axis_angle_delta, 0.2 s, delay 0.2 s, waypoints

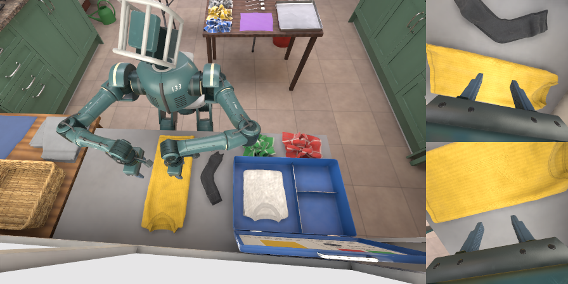R 437 -87 910, 0 0 -100, 100 -1 0, 60. L 433 90 916, 0 -1 -100, 100 1 0, 60. Base. Camera 702 292 1725, -45 -7 -89, -7 100 -5

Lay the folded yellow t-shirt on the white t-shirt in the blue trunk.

right position: 0.1 0.6 -3.9; rotation: 0.69 -0.19 -0.70 0.4
left position: 0.1 0.4 -4.2; rotation: -0.23 0.15 -0.96 0.3
base: 0.0 0.0 0.0
